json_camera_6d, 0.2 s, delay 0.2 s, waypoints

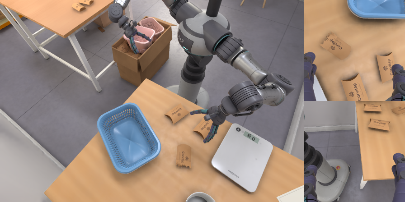R -40 -248 757, 66 71 24, -57 69 -45, 83, tips 0 -50 96, 8 49 97, -8 49 97. L 155 81 548, -47 54 70, -37 -84 40, 83, tips 0 50 96, 8 -49 97, -8 -49 97. Camera 699, -3 -52 -85
{"right": {"position": [-0.040, -0.248, 0.757], "rotation": [0.483, -0.165, -0.860, -0.570, 0.687, -0.452], "gripper": 0.083, "thumb": [0.000, -0.050, 0.096], "index": [0.008, 0.049, 0.097], "middle": [-0.008, 0.049, 0.097]}, "left": {"position": [0.155, 0.081, 0.548], "rotation": [-0.800, 0.071, -0.596, -0.371, -0.838, 0.399], "gripper": 0.083, "thumb": [0.000, 0.050, 0.096], "index": [0.008, -0.049, 0.097], "middle": [-0.008, -0.049, 0.097]}}

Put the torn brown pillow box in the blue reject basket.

{"right": {"position": [-0.040, -0.248, 0.757], "rotation": [0.483, -0.165, -0.860, -0.570, 0.687, -0.452], "gripper": 0.083, "thumb": [0.000, -0.050, 0.096], "index": [0.008, 0.049, 0.097], "middle": [-0.008, 0.049, 0.097]}, "left": {"position": [0.146, 0.112, 0.561], "rotation": [-0.693, 0.312, -0.650, -0.629, -0.702, 0.333], "gripper": 0.083, "thumb": [0.000, 0.050, 0.096], "index": [0.008, -0.049, 0.097], "middle": [-0.008, -0.049, 0.097]}}
